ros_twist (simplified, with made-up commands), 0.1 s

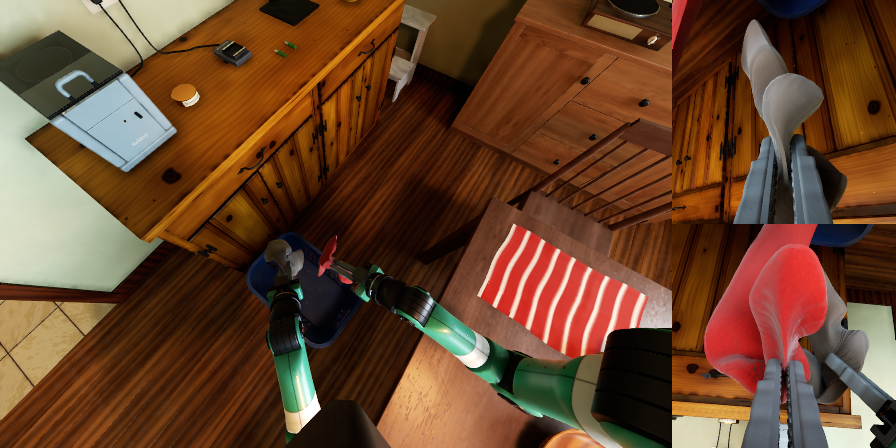R 333 -116 845, 77 19 -61, -24 97 0, 5. L 437 -5 799, 66 -31 -68, 42 91 0, 10. Base. Camera 242 -37 1475, 27 -24 -93, -66 -75 0

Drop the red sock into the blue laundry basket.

right_twist: {linear: {x: 0.002, y: 0.004, z: -0.034}, angular: {x: 0.00, y: 0.00, z: 0.00}}
right_gripper: {position: 0.000}
left_twist: {linear: {x: 0.000, y: 0.001, z: -0.033}, angular: {x: 0.00, y: 0.00, z: 0.00}}
left_gripper: {position: 0.006}
cmd_vel: {linear: {x: 0.000, y: 0.000}, angular: {z: 0.00}}
